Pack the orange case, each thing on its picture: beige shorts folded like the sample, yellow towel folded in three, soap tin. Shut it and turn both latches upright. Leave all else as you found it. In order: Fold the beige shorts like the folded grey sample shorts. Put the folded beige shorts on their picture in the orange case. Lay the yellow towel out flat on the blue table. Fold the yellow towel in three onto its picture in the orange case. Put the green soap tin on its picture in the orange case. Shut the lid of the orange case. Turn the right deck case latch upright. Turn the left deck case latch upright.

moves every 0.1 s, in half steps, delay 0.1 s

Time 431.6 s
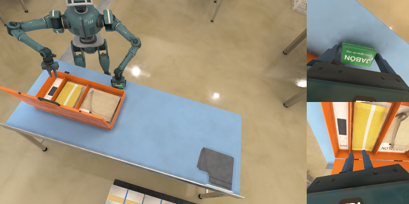C560 R343835482502597474600500507026e281773538 L468896510500600500600500506108e504806566

L500500500500500500496
L500500500500500500496
L498500500500500500496
L500500500500500500496
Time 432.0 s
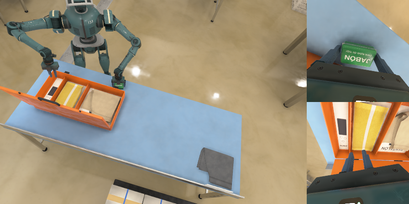C560 R343835482502597474600500507026e281773538 L468896510500600500600500506100e504806566

L500500500500500500496
L500500500500500500496
L500500500500500500496
L500500500500500500496
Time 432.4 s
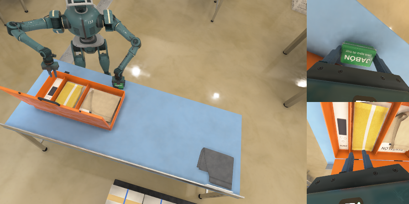C560 R343835482502597474600500508026e281773538 L468896510501600500600500506092e504806566

L500500500500500500496
hold
L500500500500500500496
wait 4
L500490506
L499476512e511482509
L499456514500502502500e515472513
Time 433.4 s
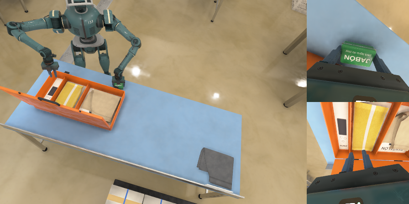C560 R343835482502597474600500507026e281773538 L468895510501600500600499506090e505806567

L499440514e517470517
L497426510502506502500e515464515
L494418504502510500500
L494414498500512500500
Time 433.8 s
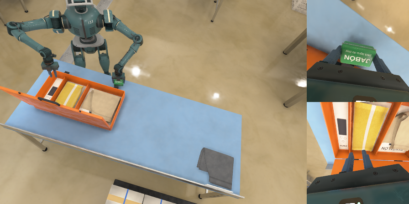C560 R343835482502597474600500508026e281773538 L468883513500600500600500504090e508799570

L492418495500514500500
L487430487500516500500
L481450479500520500500
L474472472500524500500
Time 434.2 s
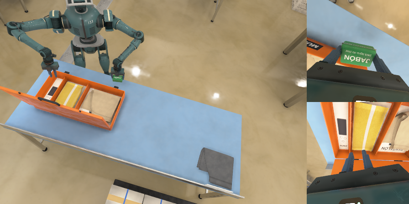C560 R343834482502597474600500507026e281773538 L466866512500600500600500493090e509793571

L470488466500528500500
L467498462500530500500e469494462
L467500460500530500500
L467500460500530500500
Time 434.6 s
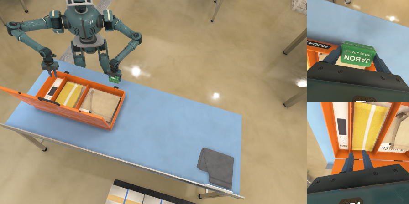C560 R343835482502597474600500507026e281773538 L459862505500600501596500473090e504791564

L465500462500532500500
L465500462498530500500
L467498462498530500500
L467500462500530500500
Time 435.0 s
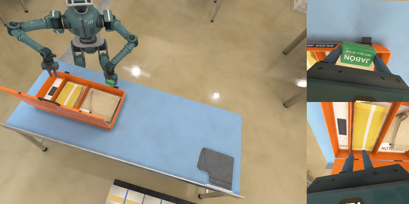C560 R343835482502597474600500507026e281773538 L452862497500600501587500452090e496792556

L467500462500530500500
L467500462500530500500
L467498462498530500500
L470500466498528500500
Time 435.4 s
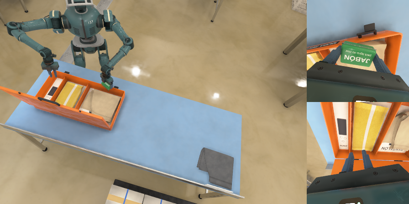C560 R343835482502597474600500507026e281773538 L445862489500600501574501433090e487794550

L474500470500524500500
L480500477500518500500
L487498485498512500500
L495498492
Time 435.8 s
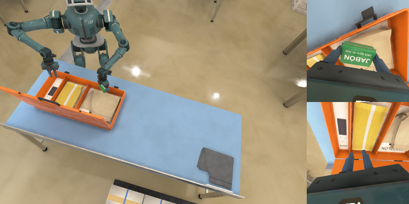C560 R343835482502597474600500507026e281773538 L439862482500600501561501420090e479795545

L500498498500502500500
hold
hold
hold
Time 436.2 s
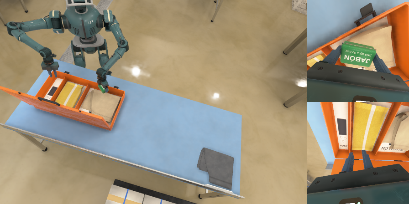C560 R343835482502597474600500508026e281773538 L438862481500600501558500419090e478796544

B500500495
B500501485
B501502474
B501503464
B501504455
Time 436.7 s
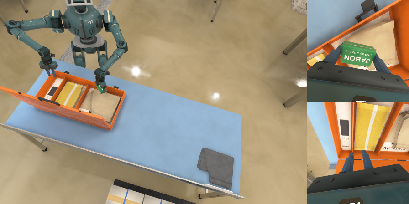C560 R338835484501597474600500503026e278773542 L433862479500600501555500416090e475796541

B501504446
B501504438
B501505432
B501506428
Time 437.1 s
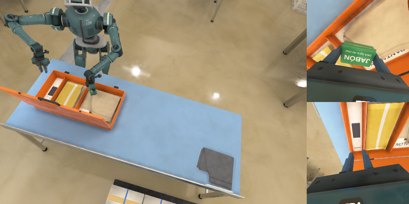C560 R320835493497597474599500488026e270773560 L413862473500600501541501409090e464796527

B502506424
B502506421
B502505420
B502505421
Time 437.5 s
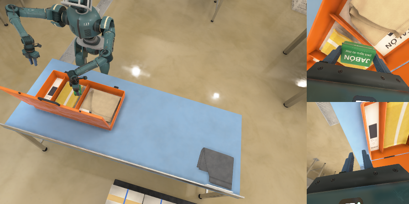C560 R297835511491597476594500465026e263773588 L382862471500600501519501402090e444796512

B502506423
B501506427
B501505432
B501504438
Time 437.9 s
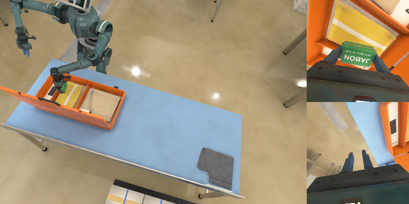C560 R277835534486597478583500445026e262773617 L351862475500600501496501400090e421796501

B501504445
B501503454
B501503464
B501502474
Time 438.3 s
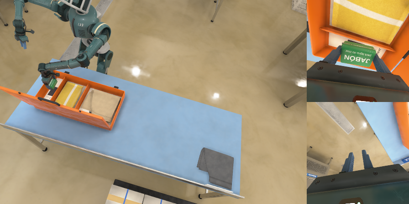C560 R267835554483597481573500431026e266773638 L330862483501600500479500402090e403796497

B500501484
hold
hold
hold
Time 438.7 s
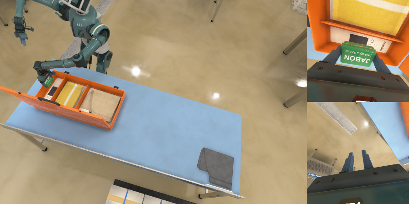C560 R264835560481597482569500427026e268773644 L323862487500600500474500404090e397796496

hold
hold
L500502500
L500512500
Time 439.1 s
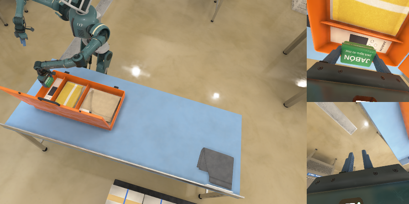C560 R264835560481597482569500428026e268773644 L324862486500600500474500403090e398796496

L498528498
L498546496
L498560496498502500500
L498566498
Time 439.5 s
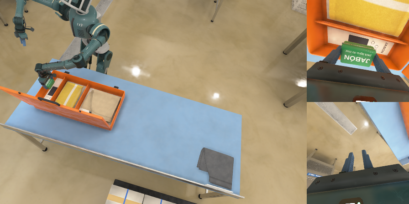C560 R264835560481597482569500428026e268773644 L323870486500600500474500404090e396799496

L498566498
L500566500
L500562500e491530513
L502550500e489522509
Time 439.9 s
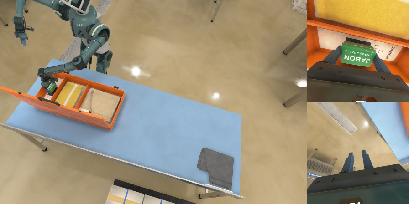C560 R264835560481597482569500428026e268773644 L323885486500600500473500404090e394807499

L500536500
L500518502
L500504500
hold
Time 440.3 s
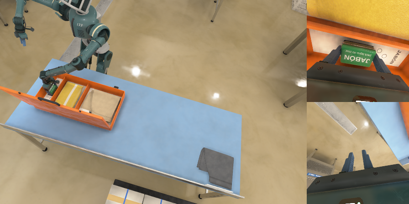C560 R264835560481597482569500428026e268773644 L323891486500600500473500404090e392811501

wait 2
L500500500
L500504500
L500506500
L500504500
